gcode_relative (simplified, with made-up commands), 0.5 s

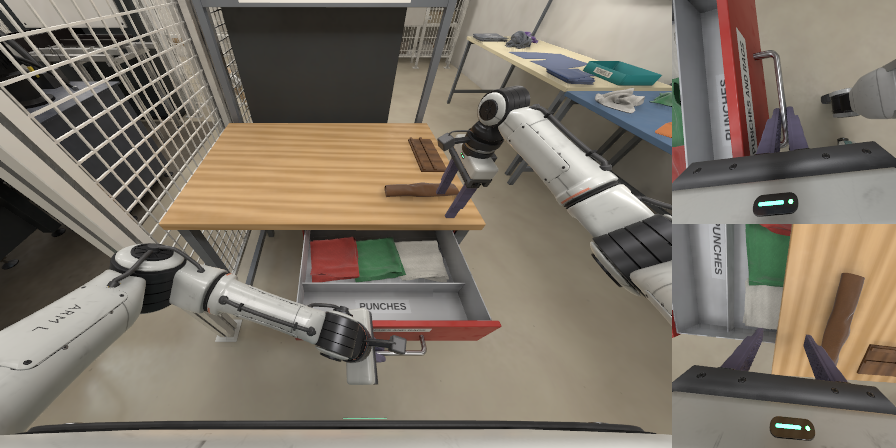R 603 -305 948, 9 0 -100, 100 1 9, 76. L 273 -106 748, 8 -40 -91, -100 0 -8, 12. Base. Head 0 49. Camera 148 0 1372, 66 0 -75, 0 -100 0

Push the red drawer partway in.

T2 G91 G1 X39.6 Y-0.1 Z-0.1 A0.0 B-1.9 C0.0 S0.5
